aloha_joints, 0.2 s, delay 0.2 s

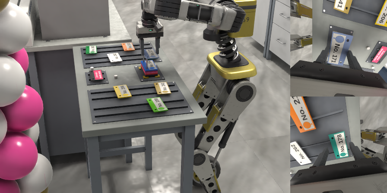R joints 101 63 -111 139 -95 79 -13, 289 -209 54, 0 0 -100, -100 1 0, 67. L joints 108 19 -103 115 -78 77 3, 331 18 109, 0 0 -100, 100 0 0, 55. Torso joints 398. Base. Camera 678 1692 765, -17 -87 -46, -98 20 -1
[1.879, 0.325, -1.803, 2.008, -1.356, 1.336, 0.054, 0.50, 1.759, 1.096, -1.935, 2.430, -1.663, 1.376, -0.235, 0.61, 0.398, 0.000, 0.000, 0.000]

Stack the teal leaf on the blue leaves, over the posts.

[1.860, 0.260, -1.803, 1.963, -1.366, 1.328, 0.066, 0.45, 1.688, 1.081, -1.972, 2.414, -1.758, 1.331, -0.218, 0.61, 0.398, 0.000, 0.000, 0.000]
